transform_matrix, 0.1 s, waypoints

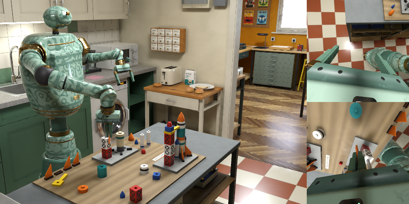R 526 -300 174, -3 10 -99, -95 -32 0, 4. L 265 443 271, 43 -25 -87, -51 -86 0, 110. Base. Camera 1257 -1611 759, -34 90 -27, 93 36 0
right matrix: 0.321 -0.946 -0.032 0.526 -0.942 -0.323 0.095 -0.300 -0.100 0.000 -0.995 0.174; gripper: 0.004
left matrix: 0.747 -0.505 0.431 0.265 -0.440 -0.863 -0.249 0.443 0.498 -0.004 -0.867 0.271; gripper: 0.110
base: 0.000 0.000 0.000

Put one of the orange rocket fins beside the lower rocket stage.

right matrix: 0.417 -0.908 -0.049 0.537 -0.901 -0.420 0.107 -0.252 -0.118 0.000 -0.993 0.179; gripper: 0.000
left matrix: 0.754 -0.502 0.424 0.265 -0.437 -0.865 -0.246 0.443 0.490 0.000 -0.872 0.271
base: 0.000 0.000 0.001
